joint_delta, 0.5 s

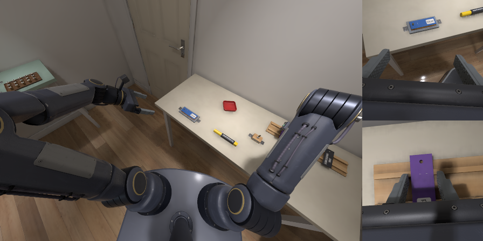R joints 11 44 -47 91 80 19 103, 501 -582 29, 48 -31 -82, -55 -83 0, 47. L joints 14 1 -8 115 37 53 79, 420 235 233, 43 -61 -67, -81 -58 1, 110. Torso joints 531. Base. Camera 43 10 683, 56 8 -83, 15 -99 0

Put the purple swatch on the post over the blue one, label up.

R497500498501497500503488 B500500500
